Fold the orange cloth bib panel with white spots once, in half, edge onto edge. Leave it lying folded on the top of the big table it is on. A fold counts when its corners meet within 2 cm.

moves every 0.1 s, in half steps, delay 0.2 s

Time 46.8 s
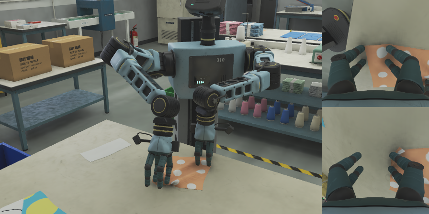C522 R495641449487591460528542586060t519462631i519538631m481539631r481462631e463563531 L537647493500600499476500403045t519530631i519470631m481470631r481532631e599587538

R490458481508500497500 Lm500499500r500500501
R495464488
Lm500499500
Lm500501500r500499500
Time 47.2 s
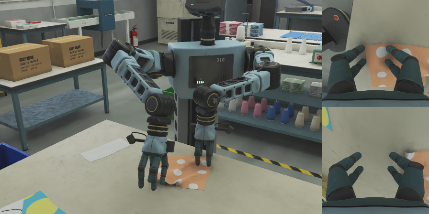C522 R493636445488592463529538588060t519462631i519538631m481538631r481462631e465563530 L537646493500600499476499403045t519530631i519470631m481469631r481531631e599587538

Lm500501500
hold
hold
R507494522t500505500i500495500m500495500r500505500e490496506 Lt500502500
R514490541e478490516
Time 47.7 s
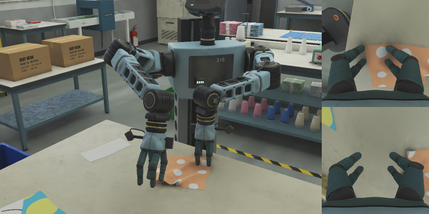C522 R492634444489593464529538588060t519462631i519538631m481538631r481462631e465563530 L537646493500600499476499403045t519530631i519470631m481470631r481531631e599587538

R523490568503502499500t500505500i500495500m500495500r500505500
R530494586t500504500i500495500m500495500r500505500 Lr500499500
R531500591t500507499i500489499m500489499r500511499
R532508589504500500500t500502500i500498500m500498500r500502500
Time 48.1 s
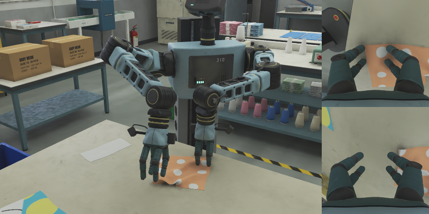C522 R495633452489593464530537588049t519468631i519533631m481533631r481467631e461561534 L537646493500600499476499403045t519531631i519470631m481470631r481531631e599587538

R528512576
R523516559505500498500 Lt500501500
R514512539t500499500
hold
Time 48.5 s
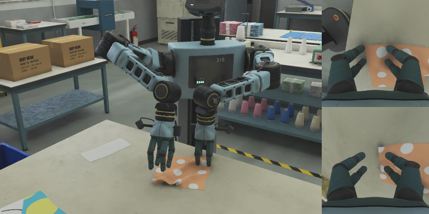C522 R500634465489593466530536588044t519470631i519530631m481530631r481470631e458558538 L537646493500600499476499403046t519531631i519470631m481470631r481531631e599587538

R504502509
R503500504
hold
Lm500499500r500498500
R503500515502498501500 Lt500500501
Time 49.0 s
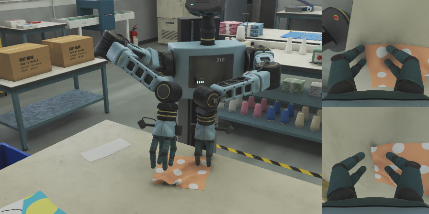C522 R500635467489594467530535589045t519470631i519531631m481531631r481470631e457558538 L537646493500600499476499403045t519531631i519470631m481470631r481531631e599587538

R507500538504498500500
R513500570508496497500e474502520
R518502600513494496500e465504529 Lt500501500
R520506617521490495500e462506530 L503500504
R522514622528486494500e465510527 L503492504
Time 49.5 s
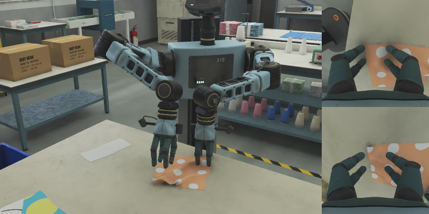C522 R502636474490595469529532590045t519470631i519531631m481531631r481470631e454557541 L537646493500600499476499403045t519531631i519470631m481469631r481530631e599587538

R519520607533484493500 L501484503502498501500r500500499
R515528580536484492500 L500478500502494501500
R509530552534486491500 L501480498500490500500t500499500r500501500
R506532528531486493500 L502488496500486500500
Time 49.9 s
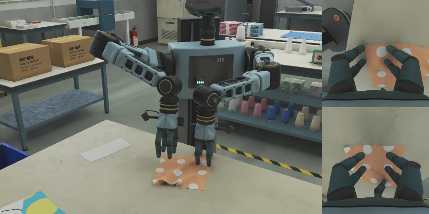C522 R505639493496599484522516596045t519470631i519531631m481531631r481470631e449559545 L536645493500600500477500403046t519531631i519470631m481469631r481529631e599587538

R504532513523490494500 L501500498500488500500
R502530505 L500512500
R501526503 L501516503
R501520503 L501516503
